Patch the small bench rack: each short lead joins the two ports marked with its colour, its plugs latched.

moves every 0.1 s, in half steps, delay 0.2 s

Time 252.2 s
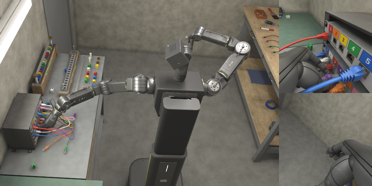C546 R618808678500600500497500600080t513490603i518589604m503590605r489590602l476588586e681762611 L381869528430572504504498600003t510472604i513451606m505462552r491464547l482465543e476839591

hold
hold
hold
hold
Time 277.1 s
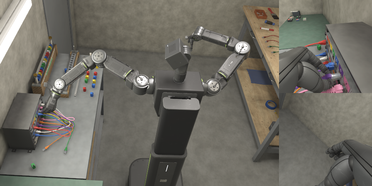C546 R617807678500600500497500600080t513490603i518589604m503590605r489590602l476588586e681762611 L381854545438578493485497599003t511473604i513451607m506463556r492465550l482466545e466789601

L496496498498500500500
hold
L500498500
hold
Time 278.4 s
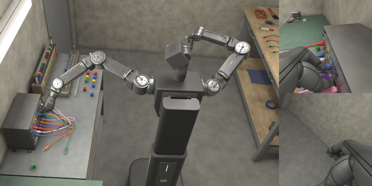C546 R617807678500600500497500600080t513490603i518589604m503590605r489590602l476588586e681762611 L379854545439578492485498599002t511472604i514452606m506462554r491465548l482466544e465790599

Lt506483494i504520491
L496500500t507481493i504522490
L502500500t508479492i505524488
L508500500498500500500t508478491i505525488
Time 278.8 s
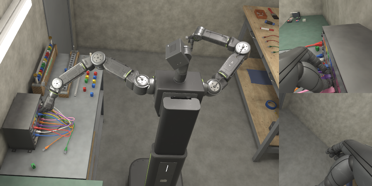C546 R618807678500600500497500600080t513490603i518589604m503590605r489590602l476588586e681762611 L378853545439578492485498599001t508471604i513452606m506463553r491464547l482465543e465791598

hold
hold
hold
hold
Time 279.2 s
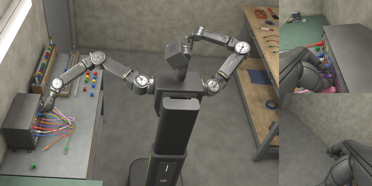C546 R617807678500600500497500600080t513490603i518589604m503590605r489590602l476588586e681762611 L378854545439578492485499599002t510471604i513452606m506463553r491464547l482465543e465790599

L508494500t503486495i502515494
L512486499t500498499i500503499
L520476501t500501500i500499500
L530466498
L543462488500502502500
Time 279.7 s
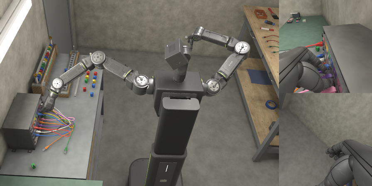C546 R617807678500600500497500600080t513490603i518589604m503590605r489590602l476588586e681762611 L378853545439578492485499599002t511472604i513451606m506463553r491464547l482465543e466790600

L551468473500504502500t500502500i500497500m500500501r500501501l500500501
L560474453500508502500t501506500i499493499m500502503l500501503
L569476438498510504500t501504500m500501506r500503503
L580476426498512504500t502503500m500500504r500501505l501502503
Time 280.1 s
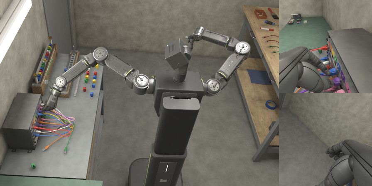C546 R618808678500600500497500600080t513490603i518589604m503590605r489590602l476588586e681762610 L383849545438578492486499599003t511473604i513451606m506463553r491464547l482465543e468784602

L590472419498512506500i500499500m500500503l501501503
L592472419498512506500t501500500m499500502r500500503
L590474421498512506500r500500502l500501502
L580478430498512504500m500500502r500500502l500500501
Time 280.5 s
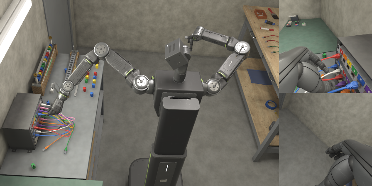C546 R617807678500600500497500600080t513490603i518589604m503590605r489590602l476588586e681762611 L395845533436577496492499600011t512477604i512444605m506464558r492466552l482467547e470772600

L567482440m500500502l500500501
L544488462500506502500l500500501
L525494479m500500502r500500501
hold
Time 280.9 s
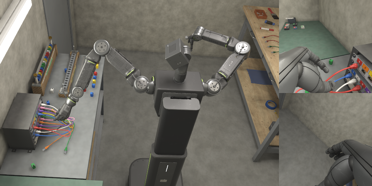C546 R617807678500600500497500600080t513490603i518589604m503590605r489590602l476588586e681762611 L407841523434575499498500600010t513477604i513444605m505464560r492466554l482467549e470761591

Lm500499501
hold
hold
hold
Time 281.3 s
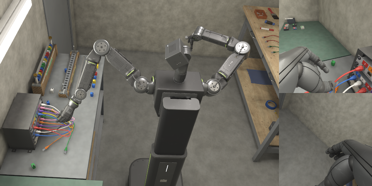C546 R617807678500600500497500600080t513490603i518589604m503590605r489590602l476588586e681762611 L411840520433574500500500600010t513477604i513444605m505464562r492466555l482468550e470758589

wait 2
Le501520524
Le502534536
Le502546546
Le502550546
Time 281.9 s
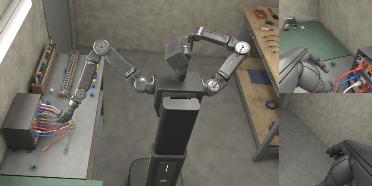C546 R617807678500600500497500600080t513490603i518589604m503590605r489590602l476588586e681762611 L411840520433574500500500600011t513477604i513444605m505463562r492466555l482468550e470759589

Le502552544
Le504556546
L502498498500500500500e504564542
Le506574544
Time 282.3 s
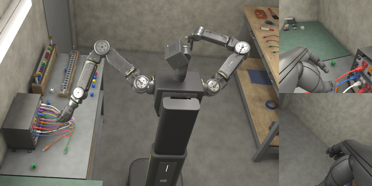C546 R617807678500600500497500600080t513490603i518589604m503590605r489590602l476588586e681762611 L411840520433574500500500600011t513477604i513444605m505463562r492466555l482468550e470767596

Le508588546
Le510602544
Le514622541
Re498502502 Le518636535
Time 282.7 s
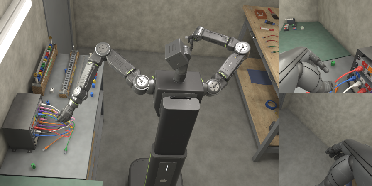C546 R617807678500600500497500600080t513490603i518589604m503590605r489590602l476588586e681762611 L410840520433574500501500600011t513477604i513444605m505463562r492466555l482468550e471778603

Le521652521
Le526664507
Le532672490
Le533666472
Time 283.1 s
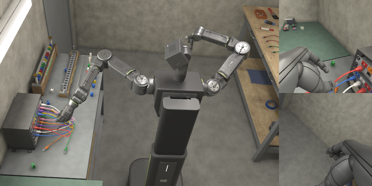C546 R617807678500600500497500600080t513490603i518589604m503590605r489590602l476588586e681762611 L410840520433574500501500600011t513477604i513444605m505463562r492466555l482468550e473798609

hold
hold
Le508526494
hold
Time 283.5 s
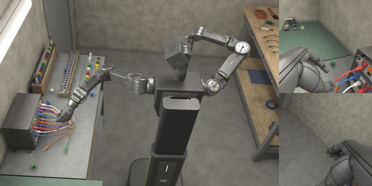C546 R617807678500600500497500600080t513490603i518589604m503590605r489590602l476588586e681762611 L411840520433574500500500600011t513477604i513444605m505463562r492466555l482468550e477823606

hold
hold
L502500496500498500500
L508504494500492502500t500495500i500505500
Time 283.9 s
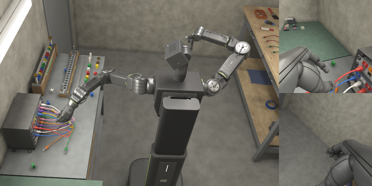C546 R617807678500600500497500600080t513490603i518589604m503590605r489590602l476588586e681762611 L411840520433574500500500600011t513477604i513444605m505463562r492466555l482468550e478826605

L514508491502484502500
L521516489504476502500i500505500
L527520487506468502500t500496500i501506500
L531526484506462504500t500496500i501505500
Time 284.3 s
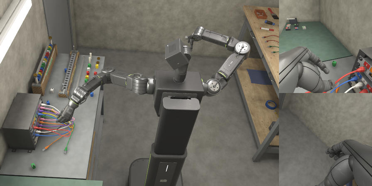C546 R617807678500600500497500600080t513490603i518589604m503590605r489590602l476588586e681762611 L411840519433574498497500600006t513474604i513448606m505463562r492466555l482468550e478826606

L535528484508456504500t500496500i501506500
L537530482508454504500t500496500i501506500
L537530482508452504500t500496500
L537532480508452504500t500496500i500503499
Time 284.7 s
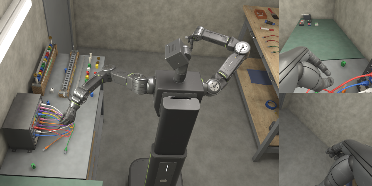C546 R617807678500600500497500600080t513490603i518589604m503590605r489590602l476588586e681762611 L416844517433573488478496597000t513469604i514453606m505463562r492466555l482468550e479823608

L537530480508450504500i500502499
L537532480508450504500t500496499i500504499m500500499r500500499l501499499
L537532480508450504500i500501500
L537536480508452504500i500501500
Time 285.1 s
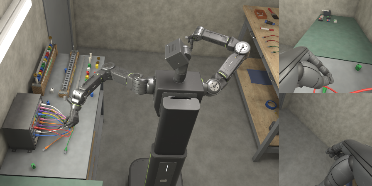C546 R617807678500600500497500600080t513490603i518589604m503590605r489590602l476588586e681762611 L421849514437573474453491588000t513468605i514458605m505463562r492466555l482468550e479820609

L537544480510452503500t500495499i500503499m500500499r500500499
L537554480510452503500i501504499m500500499r500500499l500500499
L535566480508452502500m500500498r500500498
L531586482508456502500l500500499
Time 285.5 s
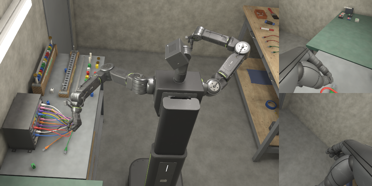C546 R617807678500600500497500600080t513490603i518589604m503590605r489590602l476588586e681762611 L427855511444573461432486572000t512467605i514457605m505463561r492466554l482467549e478821607

L527604485506462502500
L521610487506472502500
L514604491504480502500m500500501
L498584502504486502500
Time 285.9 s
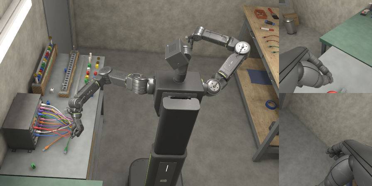C546 R617807678500600500497500600080t513490603i518589604m503590605r489590602l476588586e681762611 L432868508454574452417482552000t512466605i514457605m505463559r492466553l482467548e476826603

L479562511r500500501
L463538518t500497499i500503499
L457522520502498500500
L467508516
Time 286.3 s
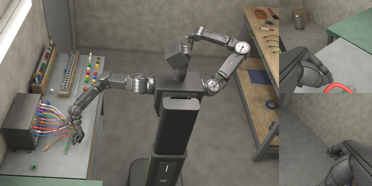C546 R617807678500600500497500600080t513490603i518589604m503590605r489590602l476588586e681762611 L433883507458575449412481544000t512466605i515457605m505463560r492466553l482467548e476831598

hold
hold
Lt501496498
Lr500500499
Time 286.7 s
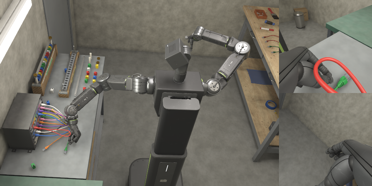C546 R617807678500600500497500600080t513490603i518589604m503590605r489590602l476588586e681762611 L427886510459575449412481543000t512467605i514457605m505463560r492466554l482467548e475833596

Lm500500499
L500500496i501504499
L495506486t500495498m500500498l500500499
L489510475r500499499
L484512469
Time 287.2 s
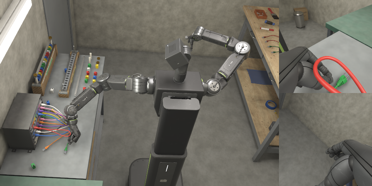C546 R617807678500600500497500600080t513490603i518589604m503590605r489590602l476588586e681762611 L427886510458575449412480543000t512467604i514458605m505463559r492466553l482467548e474833596

L484512469m500500499
Lt501499500i500499500m500500501
L495504488t500506500i499492501m500500503r500500502l500500501
Lt500511500i498486500m500500504l500500502
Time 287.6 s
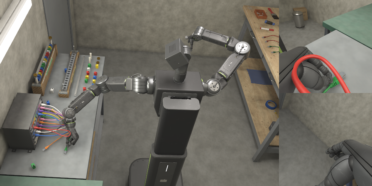C546 R617807678500600500497500600080t513490603i518589604m503590605r489590602l476588586e681762611 L424888506459575449412481543000t512466604i515458605m505463558r492465552l482467547e472834592

Lt500510500i498484501
Li499491499m500500502r500500502
Ll500500501
hold
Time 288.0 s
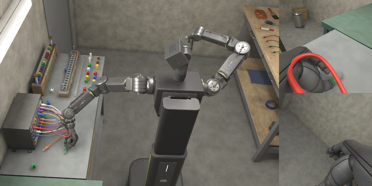C546 R617808678500600500497500600080t513490603i518589604m503590605r489590602l476588586e681762611 L424888505458575449412480543009t512476604i513445606m505463562r492465554l482467549e472834590

L502500496r500501501
L498508492
L493516488t500499500e493502486
L491520486
L491520486
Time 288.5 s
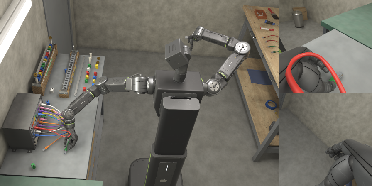C546 R617807678500600500497500600080t513490603i518589604m503590605r489590602l476588586e681762611 L423889505458575449412480543012t512478604i513444606m505463563r492466556l482467549e472834590

L493514488
hold
hold
Lt500498500i500502500
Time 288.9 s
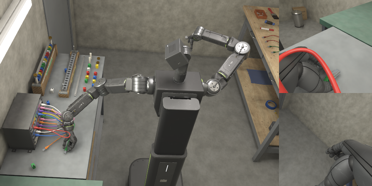C546 R617807678500600500497500600080t513490603i518589604m503590605r489590602l476588586e681762611 L422892503459575449412480543011t512477604i513444606m505463563r492466556l482467549e470835587

Lt500496500i500505500
Lt500496500
Lt500496500i500505500
Lt500499500i500502500
Lt501496499i501505499m500500499r500500498
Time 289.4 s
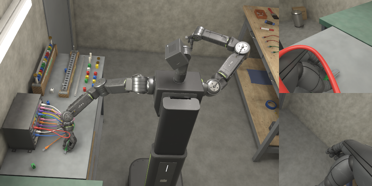C546 R617807678500600500497500600080t513490603i518589604m503590605r489590602l476588586e681762611 L422892503458575449412480543007t513474604i513447606m505463563r492466556l482467549e470835586

L502500500500500498500i501505498m500500497l501500498
L500500500495502488500t500494498i501507498r500500497
L498500500489502479500m500500497
L496498500484500471500m500500497r500500498l500500498
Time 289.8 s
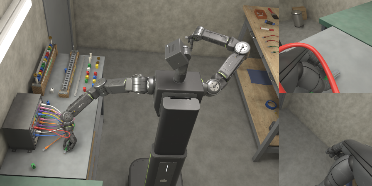C546 R617807678500600500497500600080t513490603i518589604m503590605r489590602l476588586e681762611 L422892503459575449412481543005t513474605i513449606m505463561r492466554l482467549e470835586

L494498500482500467500i501505499r500499498
L494498500482500467500
L494498502482500467500
L496500502484500465500
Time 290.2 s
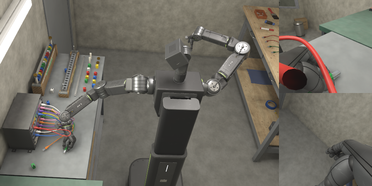C546 R617807678500600500497500600080t513490603i518589604m503590605r489590602l476588586e681762611 L421892503469577444410496544005t512474604i513450606m505463558r492466552l482467547e470838583

L496500502484500469500
L498500500495500488500t502495499
L500502498505500510500e499492512
L504504496513500527500
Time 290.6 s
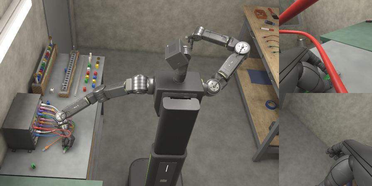C546 R617807678500600500497500600080t513490603i518589604m503590605r489590602l476588586e681762611 L421892504483576437412517544005t512473604i514450606m505463557r492466551l482467546e469840576

L504504496516500533500
L504502498513500525500
hold
hold
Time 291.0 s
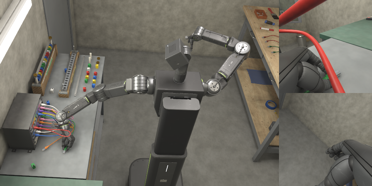C546 R617807678500600500497500600080t513490603i518589604m503590605r489590602l476588586e681762611 L420893504477576440410507544004t514473604i514450606m505463557r492466551l482467546e469839579

hold
hold
hold
hold
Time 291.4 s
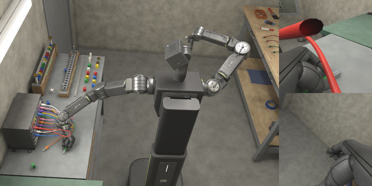C546 R617807678500600500497500600080t513490603i518589604m503590605r489590602l476588586e681762611 L420893504472577442410500544004t513473604i514450606m505463557r492466551l482467546e470838581

hold
hold
hold
Lt500493499i501507498
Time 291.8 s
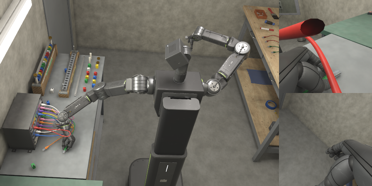C546 R617807678500600500497500600080t513490603i518589604m503590605r489590602l476588586e681762611 L420893504472577442410500544004t513473604i514450606m505463557r492466551l482467546e470838581

L502496498t500489497i501512496m500500499r499500499
L502486498500500502500t501484495i502516494m500500498r499499498l500499499
L502470498i502516493r500500498l500499498
L502450498t502483494i503516493m500500498r500499498
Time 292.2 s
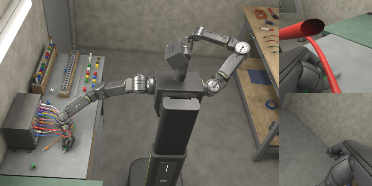C546 R617807678500600500497500600080t513490603i518589604m503590605r489590602l476588586e681762611 L420893504472577442410500544004t513473604i514450606m505463557r492466551l482467546e470838581

L502432498t502482493i503516493m500500498r500499498l500499498e493470526
L502412498m500500498e490462531
L504394498m500499498r500499498e490454535
L514382497500500498500t503482494i503518493e494454540
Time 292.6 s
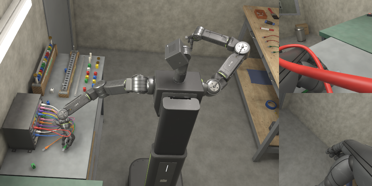C546 R617807678500600500497500600080t513490603i518589604m503590605r489590602l476588586e681762611 L420888504471577443410500544003t512473604i513452605m506463555r492465549l482466544e469836584

L530380496500502496500t503480492i504520491e500456546
L556396497502504494500t503478491i504522490
L574416498504508492500
L568446498504518492500
